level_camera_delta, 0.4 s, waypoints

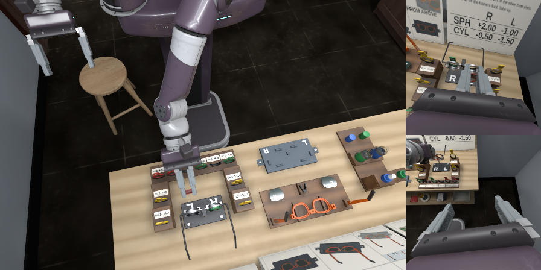R -344 460 387, 16 73 -66, -94 -10 -34, 94. L -37 602 95, 18 58 -80, -98 0 -22, 17. Base. Camera 782, 0 92 39, 100 0 0

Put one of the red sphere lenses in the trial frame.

R500500500 L509492446499500499491 B500500500
